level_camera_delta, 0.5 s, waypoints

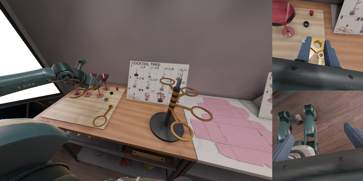R 305 191 -26, 0 100 0, 90 0 -43, 110. L -235 285 490, 29 66 69, 92 0 -38, 27. Base. Head 25 34. Camera 497, 0 56 83, 100 0 0

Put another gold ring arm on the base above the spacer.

L673412437500560499473 B500500500
